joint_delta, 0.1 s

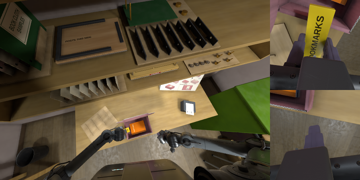R joints 4 63 -81 122 -11 -48 67, 122 -203 151, 8 19 -98, 49 -86 -12, 0. L joints -12 30 -48 108 -38 -75 18, 165 112 120, 0 1 -100, -96 -29 0, 38. Torso joints 780. Base. Head -5 69. Camera 216 -5 1007, 36 -3 -93, -9 -100 0

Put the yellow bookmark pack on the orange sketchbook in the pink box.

R500500500500500501500501 L547428453451499466473462 B500500500
